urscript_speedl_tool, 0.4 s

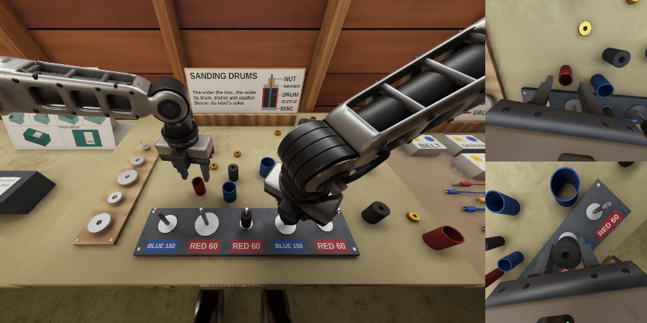R 110 326 166, 16 97 20, 79 0 -61, 44. L -125 339 266, 0 100 0, 99 0 -13, 49. Base. Head 0 47. Camera 1260, 0 73 68, 100 0 0

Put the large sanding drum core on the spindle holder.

speedl(in_tool([-0.024, 0.001, 0.090, 0.00, 0.00, 0.00]), a=5) # right
rq_move(162) # right
speedl(in_tool([0.000, 0.000, 0.030, 0.00, 0.00, 0.00]), a=5) # left
rq_move(142) # left
set_base([0.000, 0.000, 0.000])
set_head([0.00, 0.00])
